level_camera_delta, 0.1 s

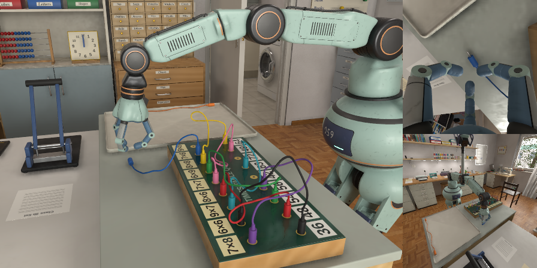R -204 387 870, -14 99 -2, 72 8 -69, 27, tips 0 -22 133, 19 11 133, -19 11 133. Base. Camera 436, 0 37 93, 100 0 0

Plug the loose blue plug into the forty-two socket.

R500499500500500500500t500500500i500500501m500501500 B500500500
